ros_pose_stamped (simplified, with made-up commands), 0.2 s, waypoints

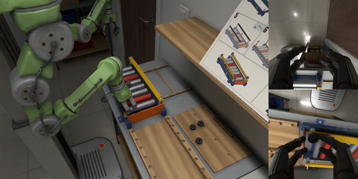R 301 -162 117, 23 4 -97, -17 98 0, 39, tips 18 -28 147, 18 28 147, -18 25 146, -18 -25 146. L 433 493 151, 0 0 -100, 100 0 0, 39, tips 18 28 146, 18 -28 147, -18 -28 147, -18 27 147. Base. Camera 118 -758 799, 25 69 -68, 92 -39 -5
right_pose: {position: {x: 0.3010, y: -0.1620, z: 0.1174}, orientation: {x: -0.087, y: 0.989, z: 0.012, w: 0.115}}
right_gripper: {position: 0.0395}
right_thumb: {thumb_x: 0.0182, thumb_y: -0.0277, thumb_z: 0.1468}
right_index: {index_x: 0.0184, index_y: 0.0278, index_z: 0.1466}
right_middle: {middle_x: -0.0184, middle_y: 0.0253, middle_z: 0.1458}
right_ring: {ring_x: -0.0184, ring_y: -0.0250, ring_z: 0.1460}
left_pose: {position: {x: 0.4333, y: 0.4927, z: 0.1506}, orientation: {x: 0.707, y: 0.707, z: -0.001, w: 0.002}}
left_gripper: {position: 0.0395}
left_thumb: {thumb_x: 0.0185, thumb_y: 0.0277, thumb_z: 0.1464}
left_index: {index_x: 0.0184, index_y: -0.0278, index_z: 0.1466}
left_middle: {middle_x: -0.0184, middle_y: -0.0279, middle_z: 0.1467}
left_ring: {ring_x: -0.0184, ring_y: 0.0275, ring_z: 0.1465}
base: {forward: 0.0000, left: 0.0000, turn_left: 0.000}

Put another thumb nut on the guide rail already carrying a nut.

right_pose: {position: {x: 0.3013, y: -0.1620, z: 0.1177}, orientation: {x: -0.087, y: 0.989, z: 0.012, w: 0.115}}
right_gripper: {position: 0.0399}
right_thumb: {thumb_x: 0.0182, thumb_y: -0.0272, thumb_z: 0.1468}
right_index: {index_x: 0.0184, index_y: 0.0289, index_z: 0.1464}
right_middle: {middle_x: -0.0184, middle_y: 0.0279, middle_z: 0.1464}
right_ring: {ring_x: -0.0184, ring_y: -0.0279, ring_z: 0.1467}
left_gripper: {position: 0.0396}
left_thumb: {thumb_x: 0.0185, thumb_y: 0.0282, thumb_z: 0.1463}
left_index: {index_x: 0.0184, index_y: -0.0279, index_z: 0.1465}
left_middle: {middle_x: -0.0184, middle_y: -0.0280, middle_z: 0.1466}
left_ring: {ring_x: -0.0184, ring_y: 0.0272, ring_z: 0.1465}
